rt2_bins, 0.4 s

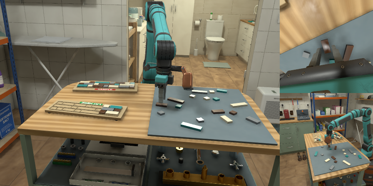R 751 -156 44, 0 0 -100, -84 54 0, 36. Camera 1755 -537 492, -90 25 -37, 26 97 2

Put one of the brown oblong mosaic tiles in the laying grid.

0 128 128 116 128 128 130 173
